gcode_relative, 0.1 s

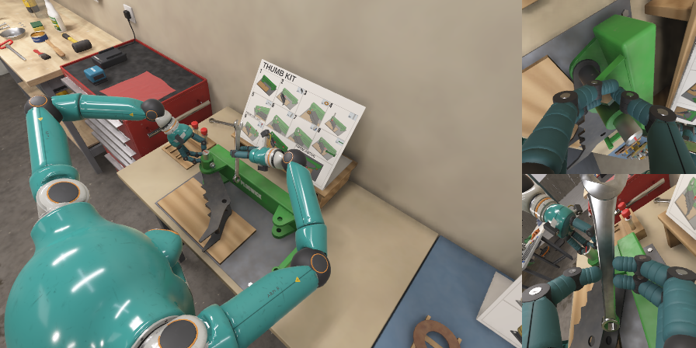R 528 133 199, -10 92 -38, 86 -12 -49, 11, tips 0 -16 130, 12 12 131, -12 12 131. L 472 272 128, 35 -43 -83, 79 -35 51, 0, tips 0 11 145, 12 3 143, -12 -15 146. Base. Camera 60 -404 900, 48 44 -75, 68 -73 0

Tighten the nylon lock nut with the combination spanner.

T1 G91 G1 X2.6 Y7.6 Z-1.7 A3.3 B3.3 C-2.8 S0.0
